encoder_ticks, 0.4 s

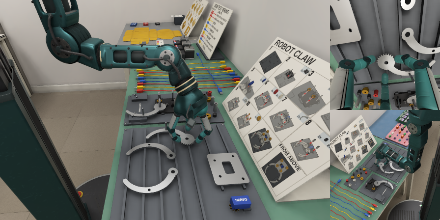R joints 41 -4 95 -21 -55 -147, 311 -244 33, 0 0 -100, -37 93 0, 53, tips 0 -35 152, 30 17 152, -30 17 152. Torso joints 811. Base. Camera 17 -581 446, 43 69 -58, 84 -54 -2
2515,1999,3128,1813,1417,380,53,0,-35,152,30,17,152,-30,17,152,811,0,0,2048

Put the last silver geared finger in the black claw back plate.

2516,2001,3104,1807,1436,389,53,0,-34,152,30,17,152,-30,17,152,811,0,0,2048
